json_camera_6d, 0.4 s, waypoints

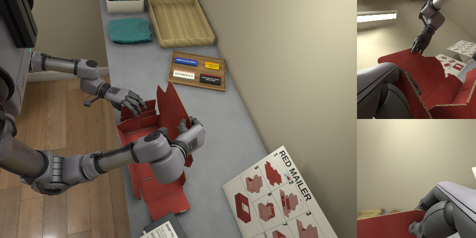R 25 7 885, -21 -42 88, 97 -23 12, 0, tips 15 41 124, 21 54 126, 5 51 126, -11 49 122, -28 49 110. L -184 -18 1089, 60 69 41, -67 14 73, 46, tips 10 -12 124, 23 -72 123, 5 -73 123, -16 -101 121, -35 -80 110. Base. Camera 986, 12 -58 -80
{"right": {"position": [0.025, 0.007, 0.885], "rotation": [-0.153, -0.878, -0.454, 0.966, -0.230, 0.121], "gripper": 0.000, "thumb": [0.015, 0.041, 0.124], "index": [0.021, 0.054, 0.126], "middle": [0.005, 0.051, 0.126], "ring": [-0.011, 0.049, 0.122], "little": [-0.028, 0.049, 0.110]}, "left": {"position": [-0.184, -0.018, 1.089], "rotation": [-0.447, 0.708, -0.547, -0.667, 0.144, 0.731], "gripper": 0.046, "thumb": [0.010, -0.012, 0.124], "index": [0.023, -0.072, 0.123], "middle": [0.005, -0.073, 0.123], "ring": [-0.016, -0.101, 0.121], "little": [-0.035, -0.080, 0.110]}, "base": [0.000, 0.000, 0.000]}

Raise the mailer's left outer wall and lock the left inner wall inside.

{"right": {"position": [0.023, 0.012, 0.889], "rotation": [-0.142, -0.884, -0.446, 0.966, -0.221, 0.131], "gripper": 0.000, "thumb": [0.017, 0.076, 0.105], "index": [0.019, 0.033, 0.114], "middle": [0.005, 0.037, 0.118], "ring": [-0.011, 0.043, 0.119], "little": [-0.028, 0.045, 0.109]}, "left": {"position": [-0.181, -0.005, 1.094], "rotation": [-0.513, 0.652, -0.558, -0.634, 0.151, 0.759], "gripper": 0.037, "thumb": [0.015, -0.021, 0.124], "index": [0.023, -0.074, 0.125], "middle": [0.005, -0.077, 0.124], "ring": [-0.014, -0.087, 0.122], "little": [-0.035, -0.079, 0.110]}, "base": [0.000, 0.000, 0.000]}
